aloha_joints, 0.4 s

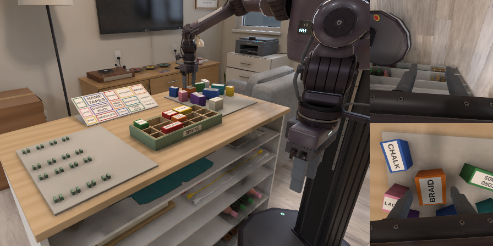R joints 52 94 -86 65 -60 16 -57, 260 -703 77, 0 0 -100, -85 -53 1, 69. L joints 105 69 -115 120 -78 -1 74, 389 297 168, 0 0 -100, 91 41 0, 51. Torso joints 770. Base. Camera 737 601 467, -30 -86 -41, -94 33 0
[1.831, 1.206, -2.012, 2.091, -1.353, -0.015, 1.289, 0.46, 0.911, 1.648, -1.506, 1.139, -1.039, 0.276, -0.988, 0.63, 0.770, 0.000, 0.000, 0.000]

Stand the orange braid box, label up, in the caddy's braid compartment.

[1.831, 1.207, -2.013, 2.091, -1.353, -0.016, 1.289, 0.46, 0.884, 1.620, -1.532, 1.118, -0.984, 0.291, -0.968, 0.63, 0.770, 0.000, 0.000, 0.000]
